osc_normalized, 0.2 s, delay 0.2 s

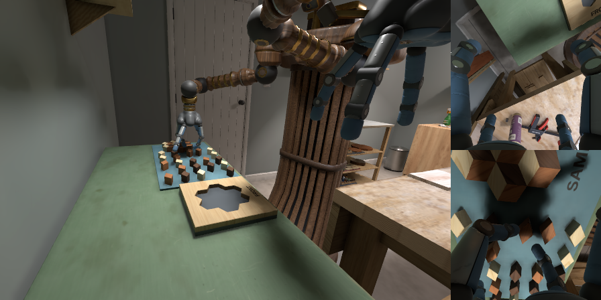R 542 -306 71, 0 0 -100, -58 81 0, 39, tips 0 -30 179, 146 0 157, 0 29 179, -146 0 158. L 633 527 335, 0 0 -100, 0 -100 0, 195, tips 0 110 179, 110 0 179, 0 -110 179, -110 0 179. Base. Camera 1018 635 377, -58 -76 -30, -80 59 4

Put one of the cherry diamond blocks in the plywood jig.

[0.005, -0.005, -0.038, 0.001, 0.003, 0.014, 0.60, 0.000, 0.000, 0.000, 0.000, 0.000, 0.000, 0.000, 0.000, 0.000, 0.000, 0.000, 0.000, 0.000, 0.000, 0.000, 0.000, 0.000, 0.000, -1.00, 0.000, 0.000, 0.000, 0.000, 0.000, 0.000, 0.000, 0.000, 0.000, 0.000, 0.000, 0.000, 0.000, 0.000, 0.000]
